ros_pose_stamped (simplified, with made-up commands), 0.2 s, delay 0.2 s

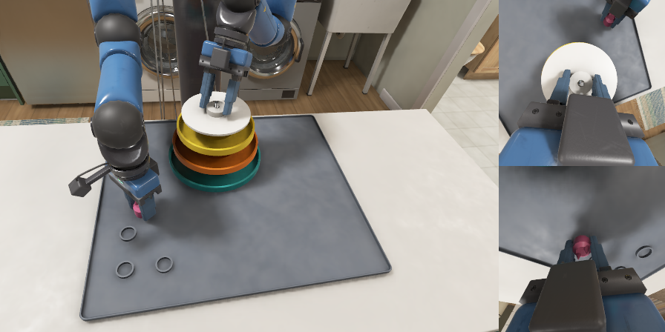R 566 -167 21, 1 0 -100, 76 65 0, 33. L 420 1 168, 43 -25 -87, -50 -87 0, 43. Base. Camera 955 -63 567, -65 19 -73, 18 98 10
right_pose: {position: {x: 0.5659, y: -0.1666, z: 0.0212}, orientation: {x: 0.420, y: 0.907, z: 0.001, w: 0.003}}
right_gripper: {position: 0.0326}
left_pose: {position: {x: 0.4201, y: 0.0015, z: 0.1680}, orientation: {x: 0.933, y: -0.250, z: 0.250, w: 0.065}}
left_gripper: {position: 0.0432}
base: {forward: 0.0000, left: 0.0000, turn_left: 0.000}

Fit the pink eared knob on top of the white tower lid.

right_pose: {position: {x: 0.5654, y: -0.1662, z: 0.0211}, orientation: {x: 0.420, y: 0.907, z: 0.001, w: 0.003}}
right_gripper: {position: 0.0005}
left_pose: {position: {x: 0.4197, y: 0.0006, z: 0.1676}, orientation: {x: 0.933, y: -0.251, z: 0.251, w: 0.062}}
left_gripper: {position: 0.0602}
base: {forward: 0.0001, left: -0.0001, turn_left: 0.000}
